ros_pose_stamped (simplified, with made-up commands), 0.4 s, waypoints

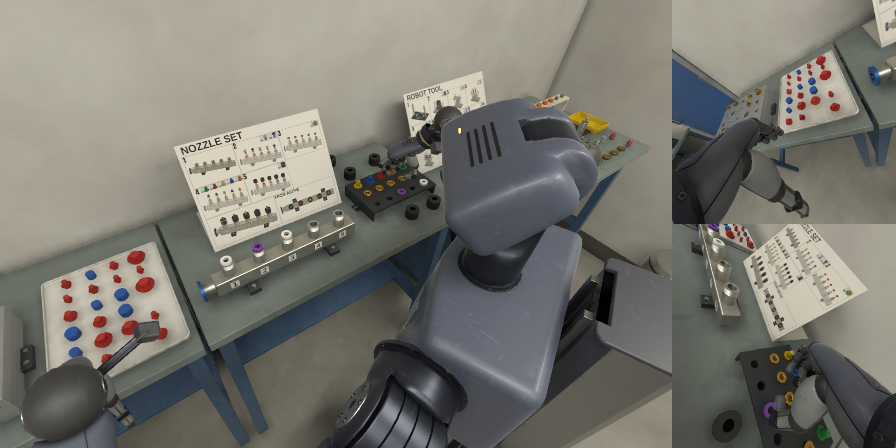R 378 -457 118, 0 1 -100, 94 33 1, 21, tips 17 22 107, 17 72 108, 6 44 74, -10 40 66, -21 39 59. L 470 389 168, 0 0 -100, -100 0 0, 96, tips 15 12 123, 21 -106 124, 4 -106 125, -13 -107 122, -28 -104 102. Base. Camera 56 359 761, 39 -60 -70, -83 -56 1
right_pose: {position: {x: 0.3782, y: -0.4571, z: 0.1180}, orientation: {x: -0.579, y: -0.815, z: -0.004, w: 0.001}}
right_gripper: {position: 0.0213}
right_thumb: {thumb_x: 0.0168, thumb_y: 0.0215, thumb_z: 0.1066}
right_index: {index_x: 0.0168, index_y: 0.0721, index_z: 0.1075}
right_middle: {middle_x: 0.0062, middle_y: 0.0436, middle_z: 0.0740}
right_ring: {ring_x: -0.0099, ring_y: 0.0404, ring_z: 0.0659}
right_little: {little_x: -0.0215, little_y: 0.0393, little_z: 0.0594}
left_pose: {position: {x: 0.4705, y: 0.3891, z: 0.1681}, orientation: {x: 0.707, y: -0.707, z: 0.000, w: 0.001}}
left_gripper: {position: 0.0960}
left_thumb: {thumb_x: 0.0150, thumb_y: 0.0120, thumb_z: 0.1231}
left_index: {index_x: 0.0211, index_y: -0.1056, index_z: 0.1242}
left_middle: {middle_x: 0.0040, middle_y: -0.1062, middle_z: 0.1253}
left_ring: {ring_x: -0.0126, ring_y: -0.1069, ring_z: 0.1215}
left_little: {little_x: -0.0282, little_y: -0.1044, little_z: 0.1022}
base: {forward: 0.0000, left: 0.0000, turn_left: 0.000}

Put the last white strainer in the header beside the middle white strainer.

right_pose: {position: {x: 0.3361, y: -0.5742, z: 0.0665}, orientation: {x: -0.579, y: -0.816, z: -0.002, w: 0.001}}
right_gripper: {position: 0.0215}
right_thumb: {thumb_x: 0.0169, thumb_y: 0.0214, thumb_z: 0.1066}
right_index: {index_x: 0.0167, index_y: 0.0720, index_z: 0.1075}
right_middle: {middle_x: 0.0062, middle_y: 0.0438, middle_z: 0.0733}
right_ring: {ring_x: -0.0099, ring_y: 0.0405, ring_z: 0.0658}
right_little: {little_x: -0.0209, little_y: 0.0394, little_z: 0.0586}
left_pose: {position: {x: 0.4707, y: 0.3892, z: 0.1680}, orientation: {x: 0.707, y: -0.707, z: 0.000, w: 0.000}}
